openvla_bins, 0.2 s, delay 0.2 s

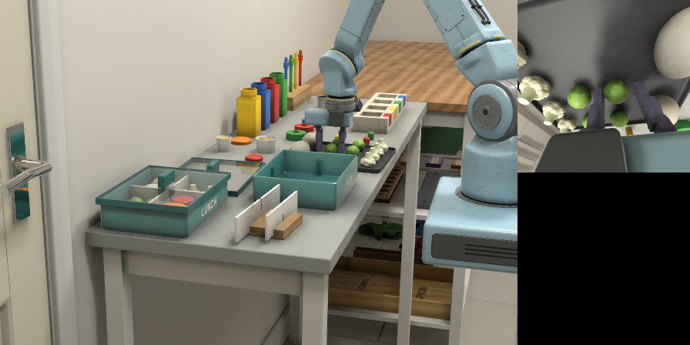R 183 -57 1985, -1 96 27, -95 -9 28, 39. Base. Camera 516, 0 -96 -28

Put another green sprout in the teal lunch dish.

128 128 128 128 128 128 106 128 128 128
